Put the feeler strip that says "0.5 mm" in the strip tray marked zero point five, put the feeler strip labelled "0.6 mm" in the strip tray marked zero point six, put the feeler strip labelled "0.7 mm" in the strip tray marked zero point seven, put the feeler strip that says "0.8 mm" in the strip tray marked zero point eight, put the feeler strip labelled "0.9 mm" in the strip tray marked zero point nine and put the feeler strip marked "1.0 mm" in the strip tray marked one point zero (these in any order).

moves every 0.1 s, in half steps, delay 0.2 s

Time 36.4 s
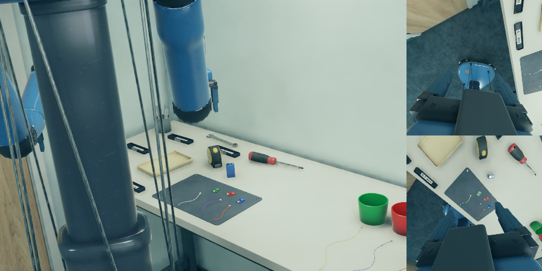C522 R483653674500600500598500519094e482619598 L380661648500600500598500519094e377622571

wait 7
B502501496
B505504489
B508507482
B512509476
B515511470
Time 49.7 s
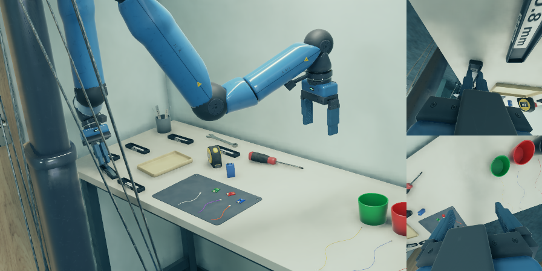C522 R565653622500600500549500413094e493619599 L394710722526586456586500552012e402629677

L500500500500500500515
L500500500500500500509
hold
hold
hold
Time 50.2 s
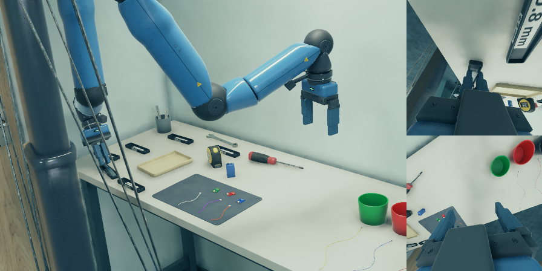C522 R565653622500600500549500413094e493619599 L394710721526586456586500552026e402629677

hold
hold
hold
L498476507
L498450520503500503500
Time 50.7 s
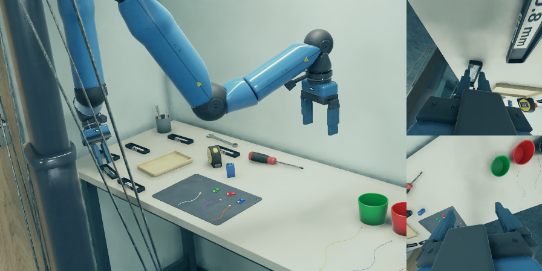C522 R565653622500600500549500413094e493619599 L394710721526586456586500552021e402629677

L506436545512500511500
L518430568520500517500
L535434588525500521500
L548444603528498521500
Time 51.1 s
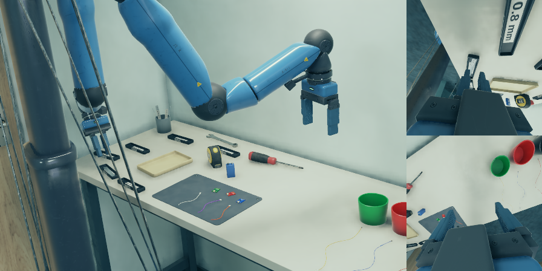C522 R565653622500600500549500413094e493619599 L395699729521590462586502552021e402629676

L556454610528498521500
L560460612530498520500
L563466612531498518500
L564470613532496520500
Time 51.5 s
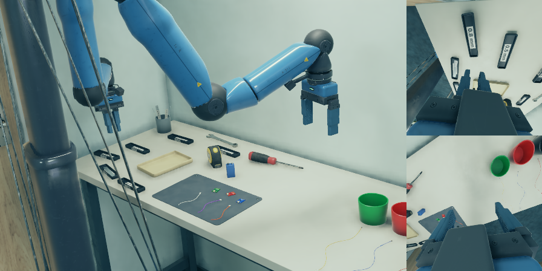C522 R565653622500600500549500413094e493619599 L405687751505598481585506553021e401629683

L566474612532496520500
L567476611534498519500
L568480612535496520500
L568484612537496519500
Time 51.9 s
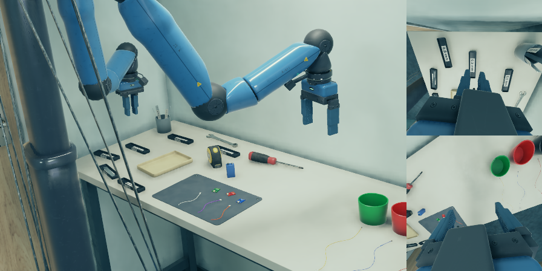C522 R565653622500600500549500413094e493619599 L419681775490599504582506556021e406628697

L563492606538496520500
L556498597539496522500
L537508576537498519500
L523516552531498515500
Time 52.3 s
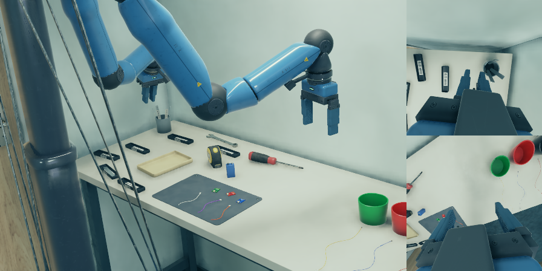C522 R565653622500600500549500413094e493619599 L434679802472590533579503561021e416623711

L509520529519500510500
L503518513509500505500
L498516504
hold
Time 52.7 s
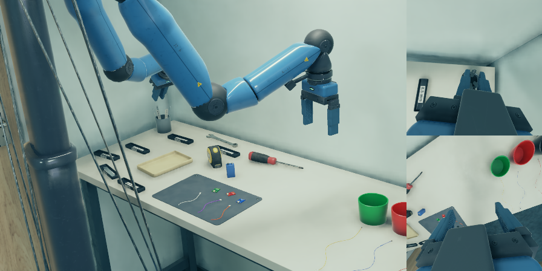C522 R565653622500600500549500413094e493619599 L438682809464582545579500562021e420621714

L498502501
hold
hold
L500500500
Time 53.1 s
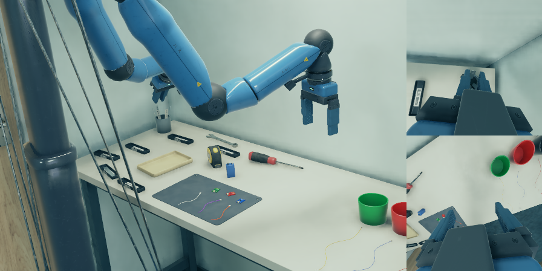C522 R565653622500600500549500413094e493619599 L437684810464581546579500562021e420621714

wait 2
L497516503
L497532505
L495538507
L494536505
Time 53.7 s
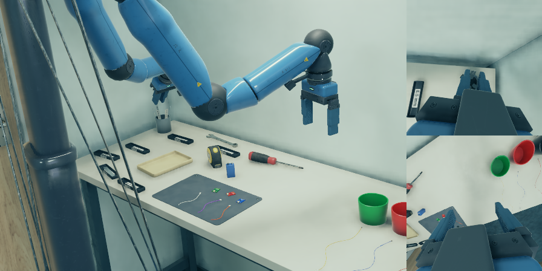C522 R565653622500600500549500413094e493619599 L437687810464581546579500562021e420620716

L495528504
L497516503
L498508501
hold
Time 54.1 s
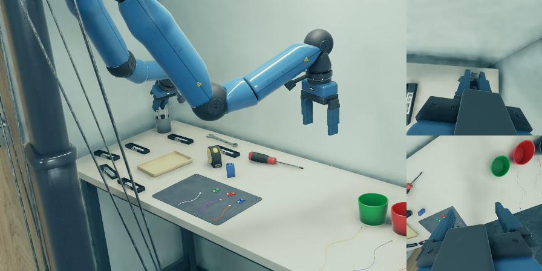C522 R565653622500600500549500413094e493619599 L436694812464581546579500562021e421619718

hold
L502498499502500499487
hold
hold
hold
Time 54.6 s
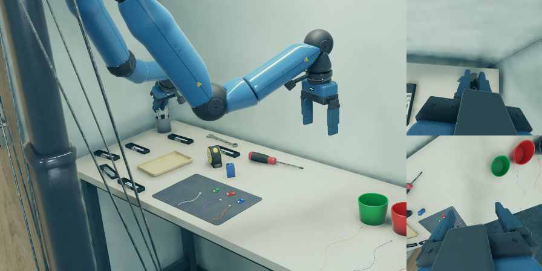C522 R565653622500600500549500413094e493619599 L436694811464581547579499562021e421619718

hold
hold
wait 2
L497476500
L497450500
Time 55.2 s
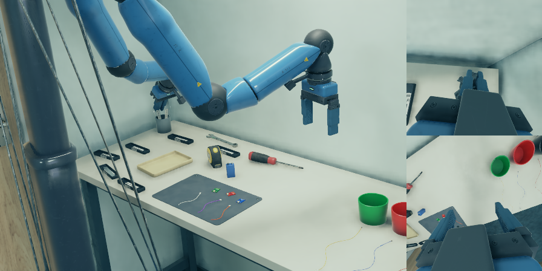C522 R565653622500600500549500413094e493619599 L436694811464581547579499562012e421619718

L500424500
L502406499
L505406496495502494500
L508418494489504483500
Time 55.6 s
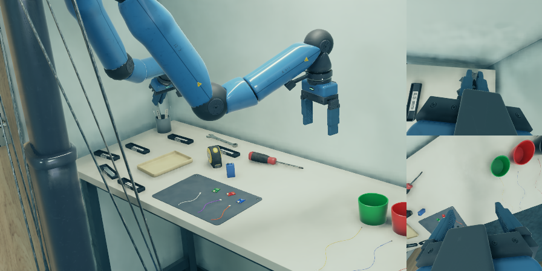C522 R565653622500600500549500413094e493619599 L436681811465581547579499562013e419621714

L515450487481510471500
L523484478475514461500
L528508468473516455500
L532522460471516454500
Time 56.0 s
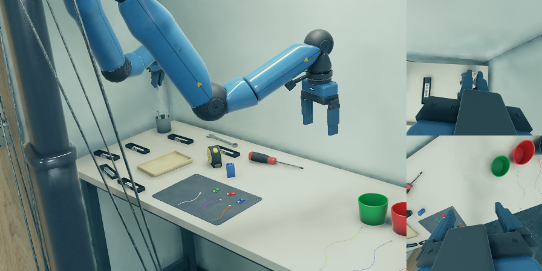C522 R565653622500600500549500413094e493619599 L440667808485591538582490557012e416622714

L535534455473516452500
L535542452473516452500
L533554449474516454500
L532564447476516452500
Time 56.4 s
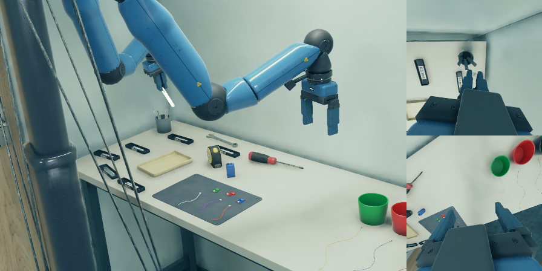C522 R565653622500600500549500413094e493619599 L446673800517596521582474551012e411623712

L528574450480514454500
L522576455484512459500
L517568465489508468500
L512556474492506475500
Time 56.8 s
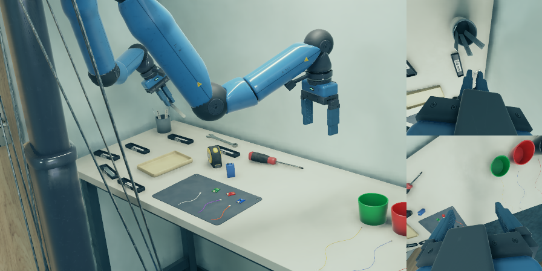C522 R565653622500600500549500413094e493619599 L453687789550586501576455547012e407624711

L506540482494504484500
L503526487497500490500
L500514494499500496500
L500506497
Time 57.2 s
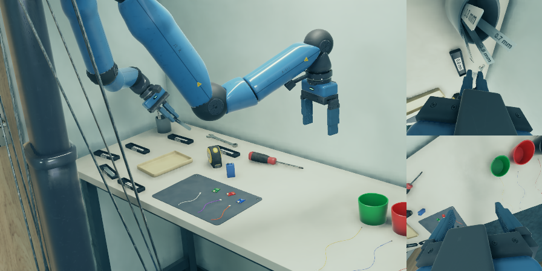C522 R565653622500600500549500413094e493619599 L455699784565576494569445547012e406623714

hold
L500502497499500498500
hold
hold
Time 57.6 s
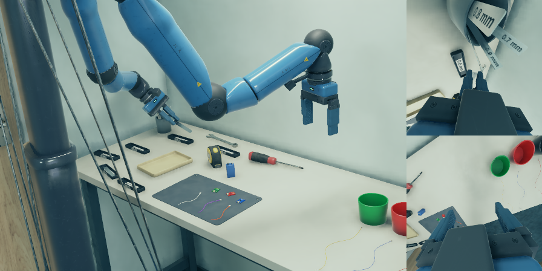C522 R565653622500600500549500413094e493619599 L455699783565576494568445547012e406623714

L500498500
hold
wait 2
L492512494
L485526489
